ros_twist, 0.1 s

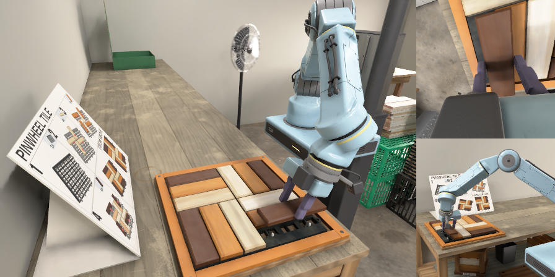R 468 514 935, 35 1 -94, 0 -100 -1, 45. Base. Camera 777 847 1304, -29 -85 -44, -95 32 0

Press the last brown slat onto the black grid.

twist: {linear: {x: 0.000, y: 0.000, z: 0.000}, angular: {x: 0.00, y: 0.00, z: 0.00}}
gripper: {position: 0.036}
cmd_vel: {linear: {x: 0.000, y: 0.000}, angular: {z: 0.00}}
